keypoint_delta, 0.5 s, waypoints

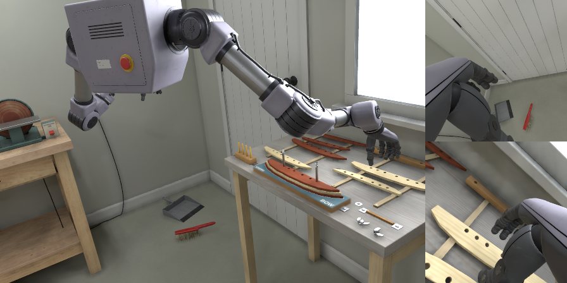R 507 578 1142, -2 100 0, 81 2 58, 59, tips 15 10 124, 24 84 125, 5 84 125, -14 84 122, -36 84 110. L -340 368 1650, 0 100 1, -49 1 -87, 96, tips 15 12 123, 26 -105 124, 5 -106 125, -16 -106 122, -39 -100 104. Base. Camera 661, -5 36 93, 99 13 0

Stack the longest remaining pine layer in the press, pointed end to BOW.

R534500496507500502499498498t500500500i500500500m500501500r500500500l500500500 L500500500t500500500l500500500 B500500500
